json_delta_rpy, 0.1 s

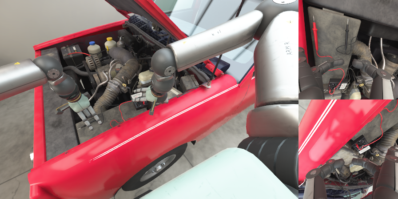R 497 -231 1170, 43 -10 -90, 55 82 17, 16, tips 0 -18 129, 23 99 132, 0 16 131, -23 103 129. L 617 91 1119, 21 -5 -98, 95 23 20, 18, tips 0 19 129, 23 -103 129, 0 -17 131, -23 -103 129. Base. Head -25 48. Camera 127 -33 1647, 61 -28 -74, -42 -91 0

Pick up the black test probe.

{"right": {"position": {"x": 0.3, "y": -0.2, "z": -0.2}}, "left": {"position": {"x": 1.8, "y": 2.3, "z": -11.1}, "rotation": {"roll": 0.3, "pitch": 3.3, "yaw": -0.2}}}
